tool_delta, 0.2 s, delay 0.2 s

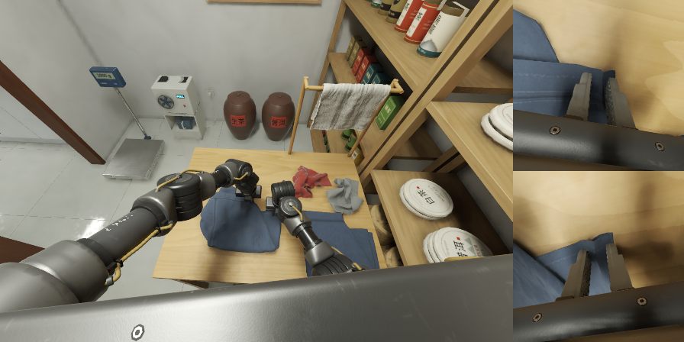R 94 812 343, -1 100 1, 100 1 -7, 20. L -32 810 427, 1 98 21, 100 0 -7, 19. Base. Head -6 54. Camera 1627, 0 81 58, 100 0 0

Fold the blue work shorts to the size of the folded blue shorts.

R500501503499499500494 L499500503500500500495 B500500500
